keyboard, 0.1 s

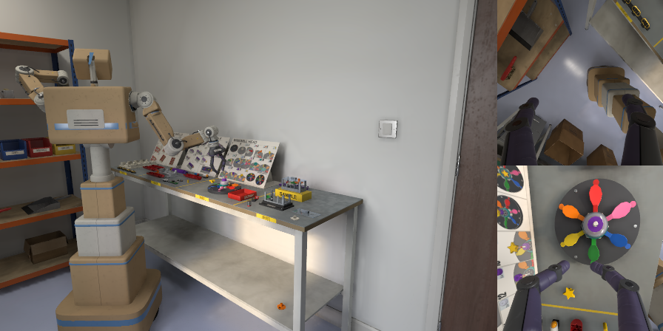R -180 391 1902, 17 99 2, -72 14 -68, 31, tips 0 -25 146, 0 24 147. L -1202 120 2139, 0 100 0, 100 0 1, 126, tips 0 75 146, 0 -74 147. Base. Camera 501, 0 19 98, 100 1 0

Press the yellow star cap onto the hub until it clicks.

R> a10 w19 q4 x1
